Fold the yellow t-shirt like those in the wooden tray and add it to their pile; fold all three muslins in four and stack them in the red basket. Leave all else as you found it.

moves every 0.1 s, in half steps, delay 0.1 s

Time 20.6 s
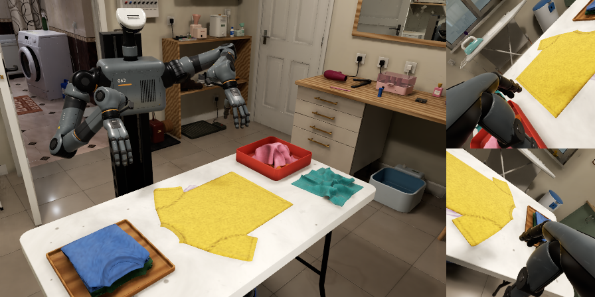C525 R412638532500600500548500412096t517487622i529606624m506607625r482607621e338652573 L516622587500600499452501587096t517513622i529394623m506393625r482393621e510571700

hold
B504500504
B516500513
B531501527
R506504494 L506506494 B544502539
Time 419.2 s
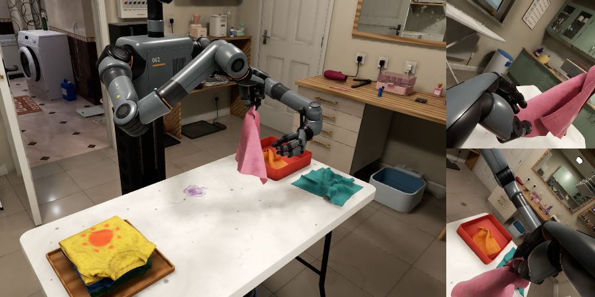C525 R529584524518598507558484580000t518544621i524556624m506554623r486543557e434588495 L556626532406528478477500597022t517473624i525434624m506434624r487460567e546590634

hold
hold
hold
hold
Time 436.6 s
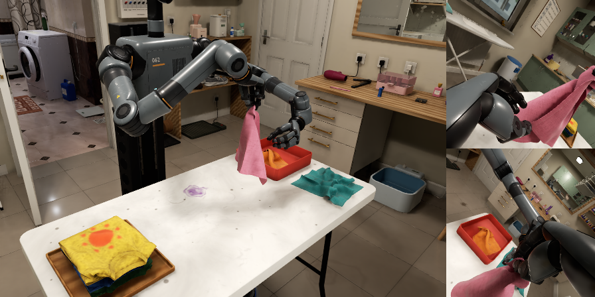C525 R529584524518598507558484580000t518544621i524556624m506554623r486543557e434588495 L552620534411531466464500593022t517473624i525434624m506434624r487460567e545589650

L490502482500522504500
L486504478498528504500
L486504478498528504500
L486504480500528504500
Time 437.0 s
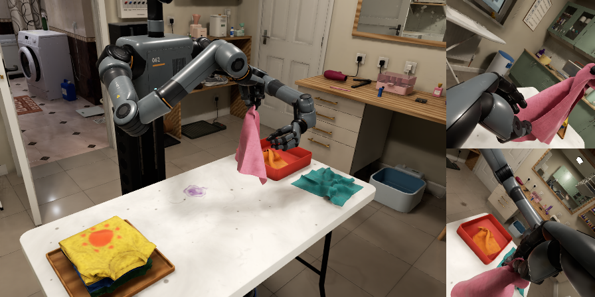C525 R529584524518598507558484580000t518544621i524556624m506554623r486543557e434588495 L550620531407528478477500597022t517473624i525434624m506434624r487460567e545590641

L484504484500528504500
L480504490500522504500
L476504496500516502500
L472506504500514502500
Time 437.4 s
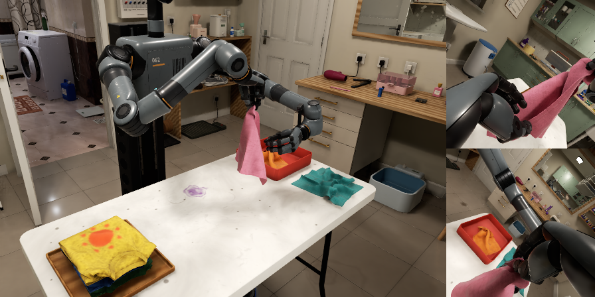C525 R529584524518598507558484580000t518544621i524556624m506554623r486543557e434588495 L547621528403525496496500600022t517473624i525434624m506434624r487460567e544591626

L470504508500514502500
L472504506
L476504502
L478504502e504500514
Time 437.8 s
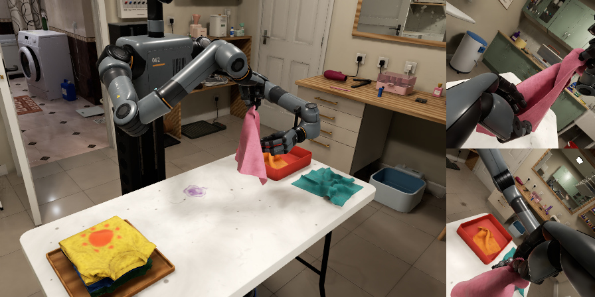C525 R529584524518598507558484580000t518544621i524556624m506554623r486543557e434588495 L541622529403524505505500600022t517473624i525434624m506434624r487460567e544592625

L480502502
L484500502
L486502500
L492500498
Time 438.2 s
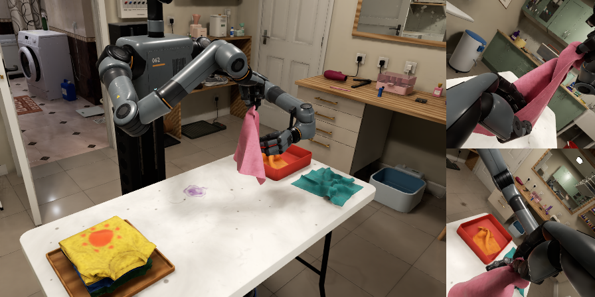C525 R529584524518598507558484580000t518544621i524556624m506554623r486543557e434588495 L536623530403524505505500600022t517473624i525434624m506434624r487460567e544592628

L496500500
hold
hold
hold
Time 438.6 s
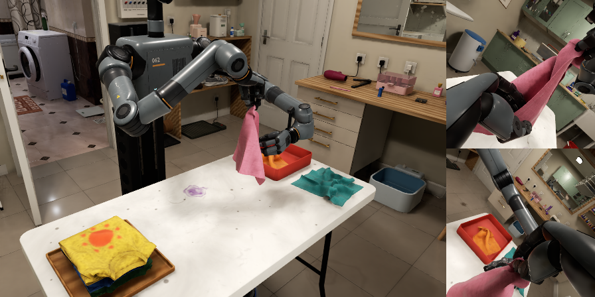C525 R529584524518598507558484580000t518544621i524556624m506554623r486543557e434588495 L535623530403524505505500600022t517473624i525434624m506434624r487460567e544593628

hold
hold
hold
hold
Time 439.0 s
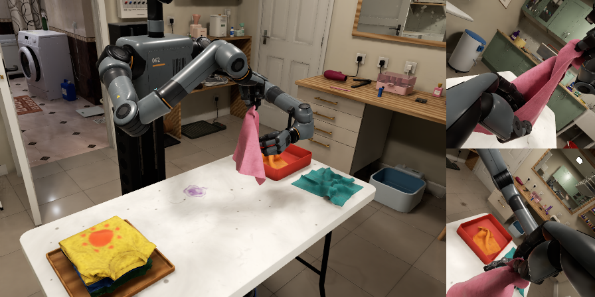C525 R529584524518598507558484580000t518544621i524556624m506554623r486543557e434588495 L535623530403524505505500600022t517473624i525434624m506434624r487460567e544593628

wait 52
Lt500498500i500501500m500502500
Lt500496499
Lt500498500m500501500
Lt500496499i500501500m500502499
L500500502t501491498i500504499m500504498r500500497
Lt500499500i500502500m500502500r500500501
Lt500498500i500501500m500501500r500500499
Lt499504502i500499501m500499502r500500501
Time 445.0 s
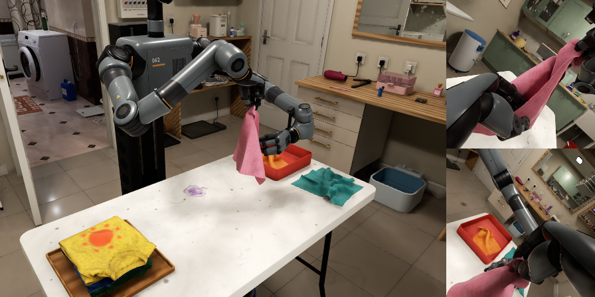C525 R529584524518598507558484580000t518544621i524556624m506554623r486543557e434588495 L535623530403524505505500600012t517466622i525437624m506438624r487460566e544593629

Lt500499500i500501500m500500501
L500500502t501493498i500504499m500503499r500500498
Lt500498500i500504500m500504500r500500501
Lt500499500i500501500m500501499r500500501
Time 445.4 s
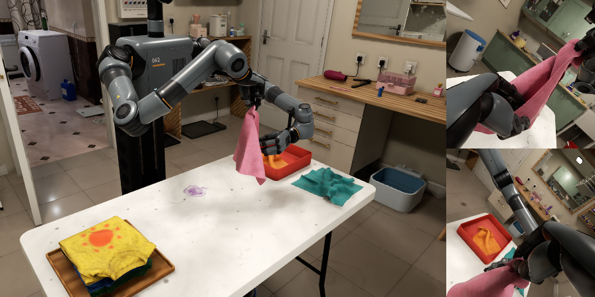C525 R529584524518598507558484580000t518544621i524556624m506554623r486543557e434588495 L535623530403524505505500600008t517463622i525439624m506439624r487460565e544593629

Lt499504502i500499501m500500501
Lt500501500i500501500m500501500
Lt501493498i500504499m500504499r500500498
Lt500498500i500501500m500501500r500500501
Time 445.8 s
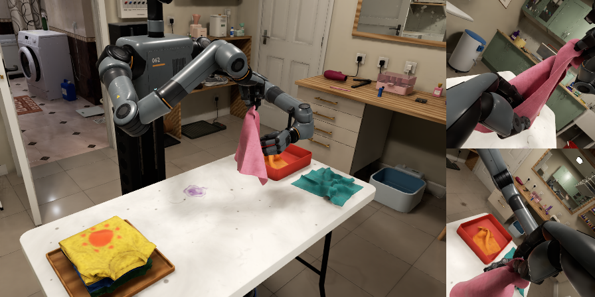C525 R529584524518598507558484580000t518544621i524556624m506554623r486543557e434588495 L535623530403524505505500600009t517465623i525440625m506441624r487460567e544593629

Lt500494498i500502499m500502499r500500499
Lt499504501i500499501m500499501r500500501
Lt500497499i500502499m500502499r500500499
Lt501491497i500505498m500505498r500500497
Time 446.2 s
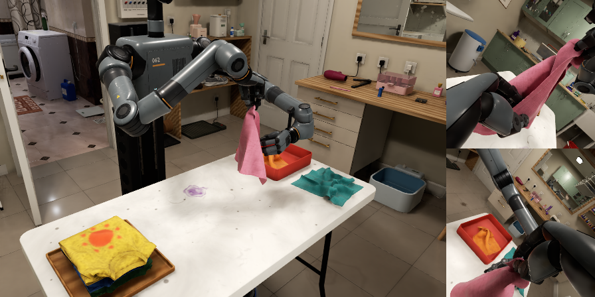C525 R529584524518598507558484580000t518544621i524556624m506554623r486543557e434588495 L535623530403524505505500600004t517462622i525442624m506442624r487460566e544593629

Lt502485494i499508497m500508496
L500500502t502488495r500500497
Lm500505498r500500497
hold
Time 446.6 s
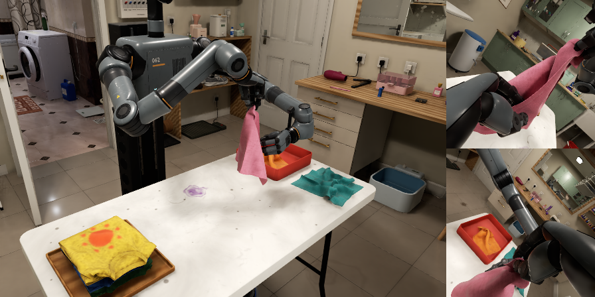C525 R529584524518598507558484580000t518544621i524556624m506554623r486543557e434588495 L535623530403524505505500600000t517458621i524444623m506445623r487460563e544593629

Lt501489496r500500497
Lr500500497
Lm500505498
Lr500499498
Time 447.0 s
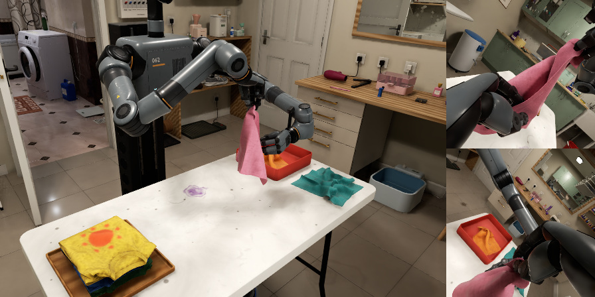C525 R529584524518598507558484580000t518544621i524556624m506554623r486543557e434588495 L535623530403524505505500600000t517458621i524443624m506445623r487460559e544593629

hold
Lt501488496r500499499
Lr500499499
Li499507498r500499499
Lt501488495m500506497r500499499
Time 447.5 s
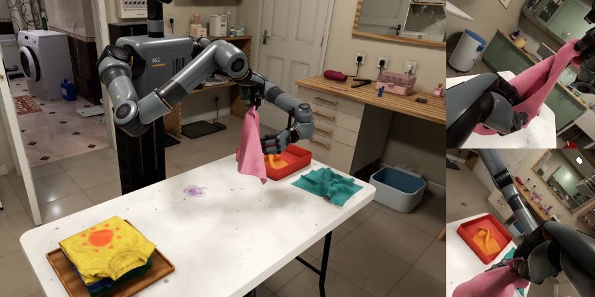C525 R529584524518598507558484580000t518544621i524556624m506554623r486543557e434588495 L535623530403524505505500600000t517458622i524443624m506445623r487458557e544593629

Li499508497
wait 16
R492504494500510500500 L512490510500494490500
R486506490500520500500t501512495 L524482520500488482500
R484506490502524498500 L526476526500484478500
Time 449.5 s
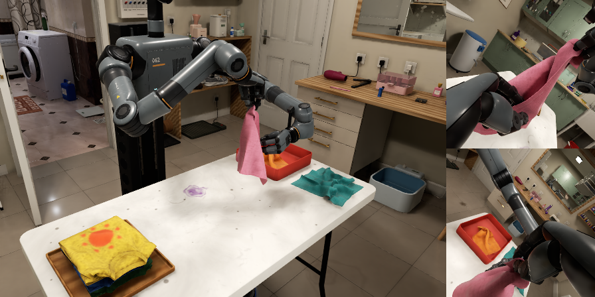C525 R528585523518598506560484578000t518544621i524556624m506554623r486543557e433589495 L536622531404527503503500600000t517458622i524443624m506445623r486457556e544592631

R484506490502522498500t501511496i499490497 L522476524500484478500
R484508488502522498500 L520476522500486478500
R486508488502522498500 L518476518500486478500
R486508488502524496500 L514474516502486478500
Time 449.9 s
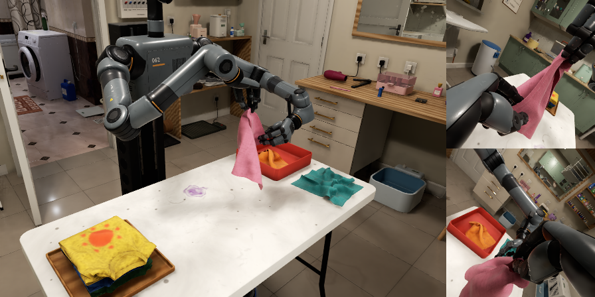C525 R525586521520598504572482567000t518543621i524556625m506554623r486543557e426592494 L542618536410542493492500600000t517458622i524443624m506445623r486457556e547586643

R486508490500524494500 L512474516504486478500
R486508490500522494500 L512472516506486478500
R486508490500522494500 L510470514506486478500
R488508490502522496500 L508470510504486478500e501448538
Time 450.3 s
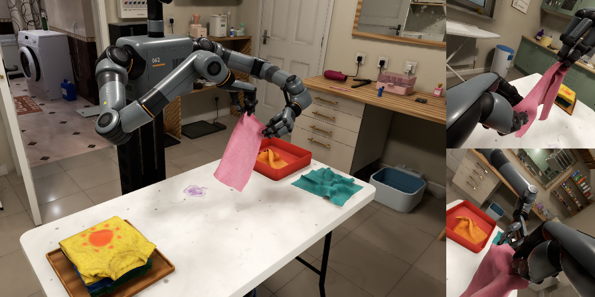C525 R522588518524597501582479553000t518543622i524556625m506554623r486543557e419596494 L545613539419557485481499598000t518458622i524443624m506446623r486457556e548578653

R488510492502522496500m500494497 L508470510504486478500
R490508492500522494500 L506470510504486478500
R490508494500524494500 L504472508506486478500
R490508494502524494500 L502474506506488478500
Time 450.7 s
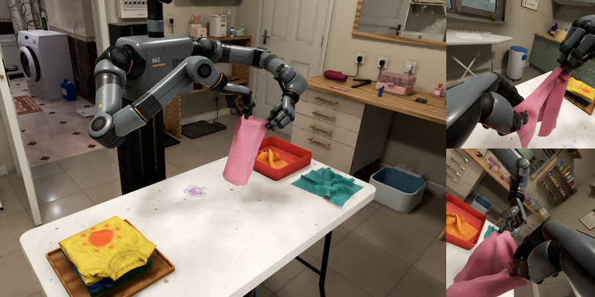C525 R520590516528596498589475539000t518543622i524556625m506555624r486543557e413600496 L547607541432570479471500596000t518457622i524443624m506446623r486457556e548567660

R492508494502522496500 L502472504506490480500
R494510496502522496500 L500474502508490482500
R496510496502522496500 L502476502508490482500
R496508496502522496500 L500476502508490482500
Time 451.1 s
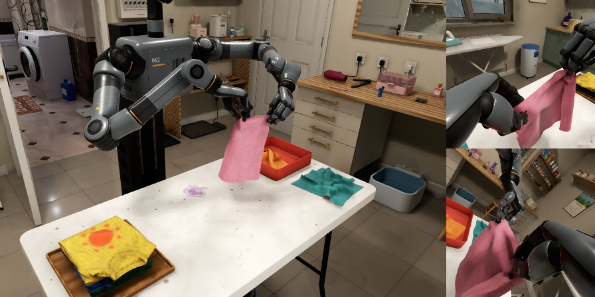C525 R519592515531595495593471522000t519543622i524556625m506555624r486543557e409603498 L548601542445580478463500593000t518457622i524443624m506446623r486457556e547559664

R494508498502524496500 L500474502508490482500
R496510500502524496500t500512495 L498476502508490482500
R496508500502522496500 L498478502506490482500
R498504498500514496500 L498486500504494490500
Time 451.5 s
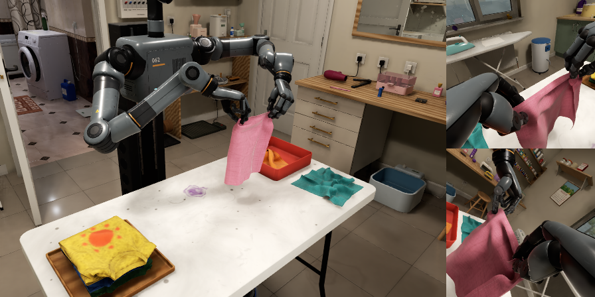C525 R518594514533594491594468506000t519543622i524556625m506554623r486543557e407607501 L548596542458588479455500590000t518457622i524443624m506446623r486457556e547554664

L500496500502498496500
R500500500500500500500
hold
R500500500
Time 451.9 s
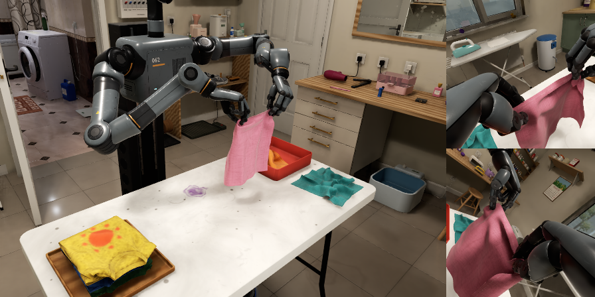C525 R518595514534594489594466500000t519543622i524556625m506554623r486543557e406608502 L548595542463591480453500588000t518457622i524443624m506446623r486457556e547553664

hold
hold
hold
hold
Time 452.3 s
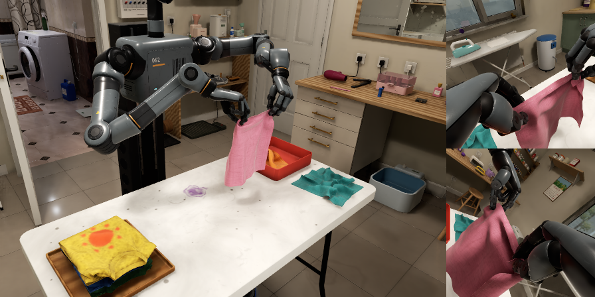C525 R518595514534594489594466500000t519543622i524556625m506554623r486543557e406608502 L548595542463591480453500588000t518457622i524443624m506446623r486457556e547553664

hold
hold
hold
hold
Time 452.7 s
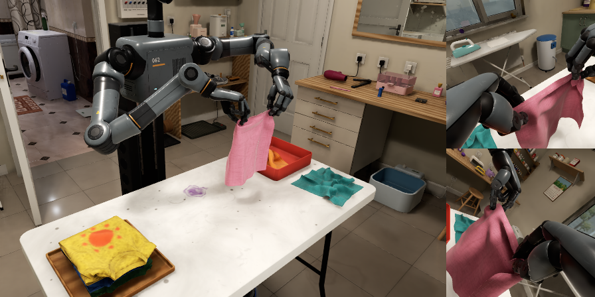C525 R518595514534594489594466500000t519543622i524556625m506554623r486543557e406608502 L548595542463591480453500588000t518457622i524443624m506446623r486457556e547553664

hold
hold
hold
hold
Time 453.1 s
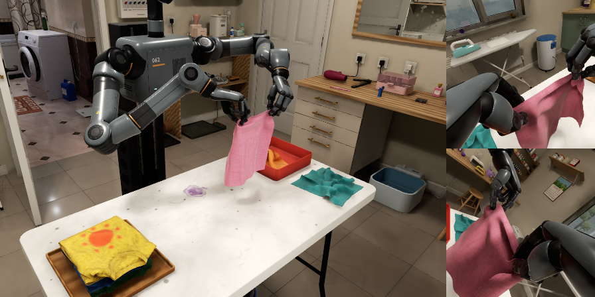C525 R518595514534594489594466500000t519543622i524556625m506554623r486543557e406608502 L548595542463591480453500588000t518457622i524443624m506446623r486457556e547553664

hold
hold
hold
hold
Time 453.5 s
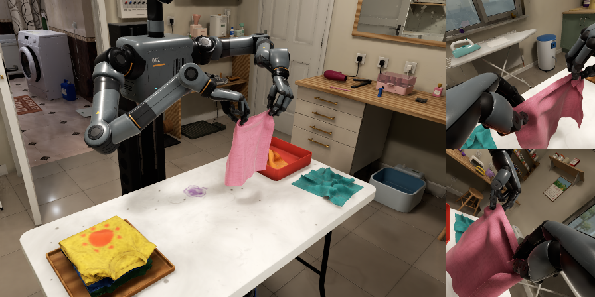C525 R518595514534594489594466500000t519543622i524556625m506554623r486543557e406608502 L548595542463591480453500588000t518457622i524443624m506446623r486457556e547553664

hold
hold
hold
hold
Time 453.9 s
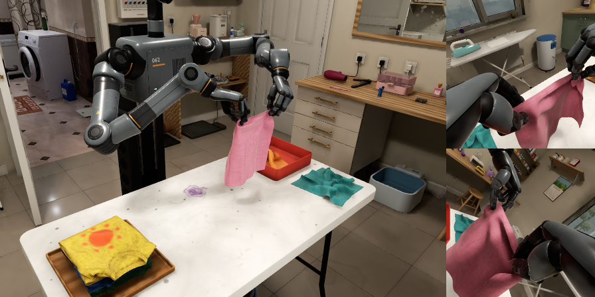C525 R518595514534594489594466500000t519543622i524556625m506554623r486543557e406608502 L548595542463591480453500588000t518457622i524443624m506446623r486457556e547553664

hold
hold
hold
hold
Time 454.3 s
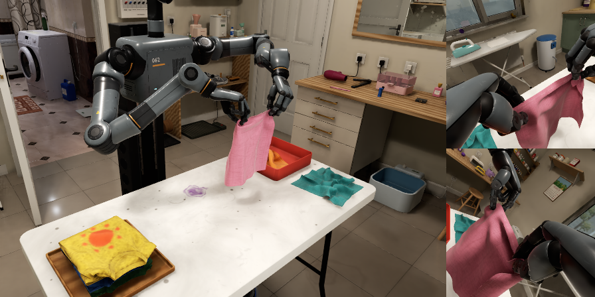C525 R518595514534594489594466500000t519543622i524556625m506554623r486543557e406608502 L548595542463591480453500588000t518457622i524443624m506446623r486457556e547553664

hold
hold
hold
hold
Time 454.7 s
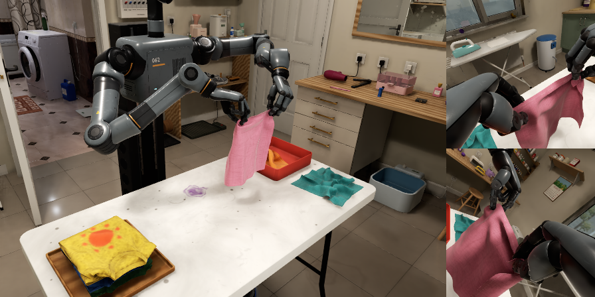C525 R518595514534594489594466500000t519543622i524556625m506554623r486543557e406608502 L548595542463591480453500588000t518457622i524443624m506446623r486457556e547553664

hold
hold
hold
hold
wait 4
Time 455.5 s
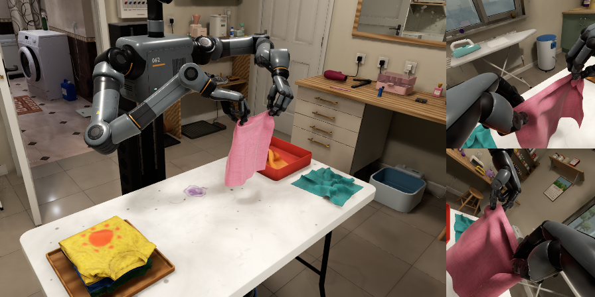C525 R518595514534594489594466500000t519543622i524556625m506554623r486543557e406608502 L548595542463591480453500588000t518457622i524443624m506446623r486457556e547553664

hold
hold
hold
hold
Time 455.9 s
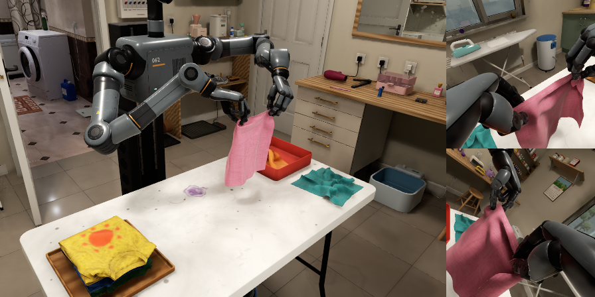C525 R518595514534594489594466500000t519543622i524556625m506554623r486543557e406608502 L548595542463591480453500588000t518457622i524443624m506446623r486457556e547553664

hold
hold
hold
hold
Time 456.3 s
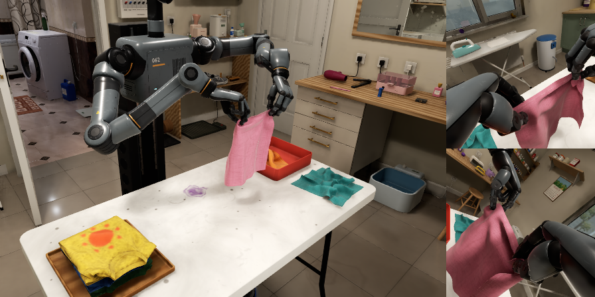C525 R518595514534594489594466500000t519543622i524556625m506554623r486543557e406608502 L548595542463591480453500588000t518457622i524443624m506446623r486457556e547553664

hold
hold
hold
hold
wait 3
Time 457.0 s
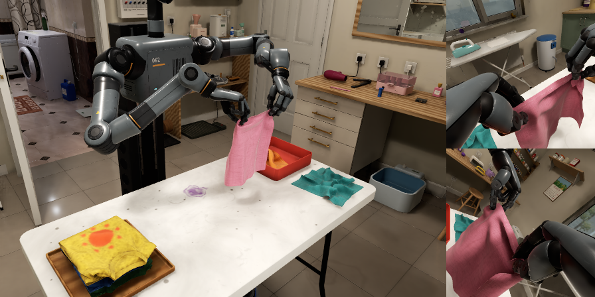C525 R518595514534594489594466500000t519543622i524556625m506554623r486543557e406608502 L548595542463591480453500588000t518457622i524443624m506446623r486457556e547553664

hold
hold
hold
hold
hold
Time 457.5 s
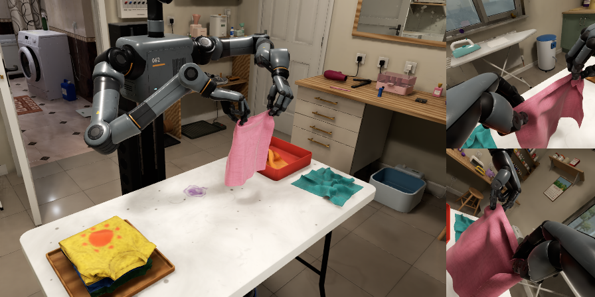C525 R518595514534594489594466500000t519543622i524556625m506554623r486543557e406608502 L548595542463591480453500588000t518457622i524443624m506446623r486457556e547553664

hold
hold
hold
hold
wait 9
